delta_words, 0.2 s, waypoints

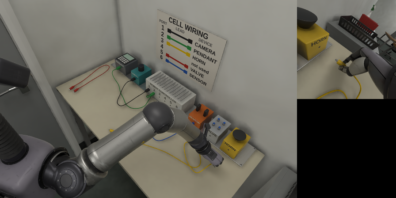R 293 845 425, 24 94 23, 69 0 -73, 2, tips 15 29 104, 13 49 105, 6 38 52, -8 36 47. Base. Camera 905, 0 72 69, 100 1 0

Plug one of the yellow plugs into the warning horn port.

R right 18 down 9 away 3 cw 1 close 2t503523490i504477489m500500500r500500500 B500500500
